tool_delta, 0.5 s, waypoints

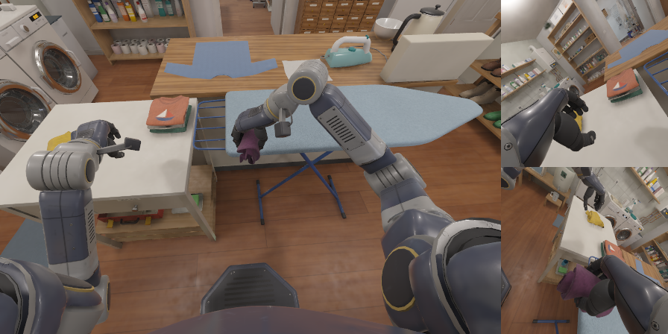R -2 414 353, 0 100 0, -97 0 25, 28, tips 15 25 124, 21 68 125, 4 68 125, -13 63 122, -28 66 109. L -378 404 352, -17 91 38, 38 42 -83, 40, tips 15 -19 124, 21 -74 125, 4 -75 125, -13 -75 122, -27 -77 109. Base. Camera 770, 0 83 56, 100 0 0

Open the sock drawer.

R500500500500500500499t499501500i500500500m500500500r500500500l500500500 L500500500500500500499t500500500i500499500l500501500 B488526500
